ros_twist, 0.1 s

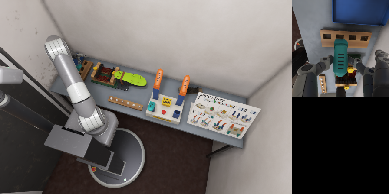R 512 418 169, 5 -16 -99, 100 0 5, 37, tips 0 -31 175, 30 109 170, 0 29 178, -30 108 169. Base. Camera -163 -384 1368, 42 13 -90, 29 -96 -1

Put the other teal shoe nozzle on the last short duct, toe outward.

twist: {linear: {x: -0.035, y: -0.162, z: 0.210}, angular: {x: -0.07, y: -0.06, z: -0.25}}
gripper: {position: 0.022}
thumb: {thumb_x: 0.000, thumb_y: 0.000, thumb_z: 0.000}
index: {index_x: 0.000, index_y: 0.000, index_z: 0.000}
middle: {middle_x: 0.000, middle_y: 0.000, middle_z: 0.000}
ring: {ring_x: 0.000, ring_y: -0.026, ring_z: 0.014}
cmd_vel: {linear: {x: 0.000, y: 0.000}, angular: {z: 0.00}}
